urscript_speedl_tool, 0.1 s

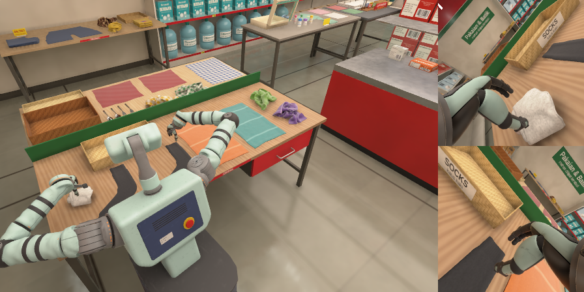R -273 967 1244, 0 100 0, -65 0 76, 50, tips 13 8 105, 17 71 105, 4 71 106. L -687 973 844, -7 99 15, 43 17 -89, 57, tips 13 -6 104, 18 -76 105, 3 -76 105. Base. Camera 1814, 0 64 77, 100 0 0

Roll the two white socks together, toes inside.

speedl(in_tool([0.000, 0.000, 0.000, 0.00, 0.00, 0.00]), a=5) # right
rq_move(95) # right
set_thumb([0.000, 0.000, 0.000]) # right
set_index([0.000, 0.000, 0.000]) # right
set_middle([0.000, 0.000, 0.000]) # right
speedl(in_tool([0.012, 0.063, 0.044, 0.21, 0.01, 0.03]), a=5) # left
rq_move(95) # left
set_thumb([0.000, -0.042, 0.001]) # left
set_index([0.000, 0.028, 0.001]) # left
set_middle([0.000, 0.000, 0.000]) # left
set_base([0.000, 0.000, 0.00])
